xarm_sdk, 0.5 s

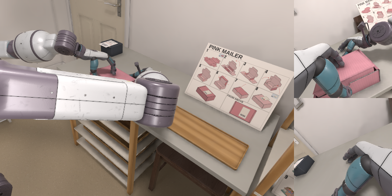R 918 5 36, 12 87 -48, 99 -14 0, 113, tips 23 -10 153, 30 124 155, 5 124 155. L 707 35 96, 16 -22 -96, -98 6 -18, 74, tips 22 -12 153, 30 -104 155, 6 -109 154. Base. Camera 135 -665 641, 64 47 -60, 64 -76 9
right.set_servo_cartesian([917.6, 4.9, 35.7, -179.6, -61.6, 81.4])
right.set_gripper_position(809)
right.move_thumb(23.2, -9.6, 152.8)
right.move_index(29.6, 123.9, 154.8)
right.move_middle(5.4, 124.3, 154.8)
left.set_servo_cartesian([707.4, 35.5, 96.5, -169.4, -12.1, -96.0])
left.set_gripper_position(532)
left.move_thumb(21.8, -11.6, 153.3)
left.move_index(29.5, -103.9, 154.8)
left.move_middle(6.0, -109.0, 154.1)
base.move(0.0, 0.0, 0.0)

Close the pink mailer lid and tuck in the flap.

right.set_servo_cartesian([917.8, 4.9, 35.8, -179.6, -61.6, 81.4])
right.set_gripper_position(802)
right.move_thumb(22.1, -8.3, 153.1)
right.move_middle(5.4, 124.4, 154.8)
left.set_servo_cartesian([703.4, 35.3, 81.0, -169.7, -12.2, -95.9])
left.set_gripper_position(508)
left.move_thumb(22.1, -11.8, 153.3)
left.move_index(29.5, -103.8, 154.8)
left.move_middle(6.1, -102.0, 154.1)
base.move(0.0, -0.1, 0.0)
